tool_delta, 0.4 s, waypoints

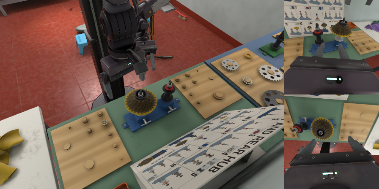R -48 399 341, 0 100 0, -79 0 -61, 110. L 22 500 525, 16 35 -92, -99 0 -17, 46. Base. Camera 653, 0 80 61, 100 0 0

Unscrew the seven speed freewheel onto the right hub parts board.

R498497499500500500500 L499498497500500500500 B499501500
